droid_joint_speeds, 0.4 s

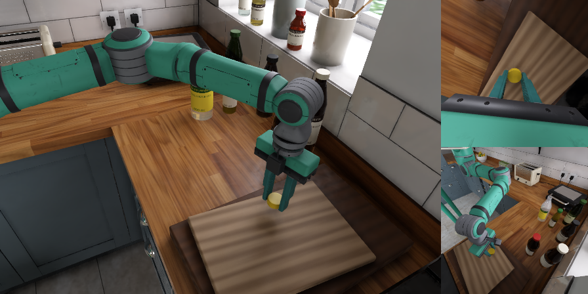R joints 35 95 92 71 84 91 -80, 324 -664 1011, 0 1 -100, -43 -90 -1, 37. Camera -190 -675 1589, 73 22 -65, 31 -95 3

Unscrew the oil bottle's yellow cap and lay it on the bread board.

[0.00, -0.09, 0.06, -0.01, 0.06, -0.09, 0.00, 0.79]
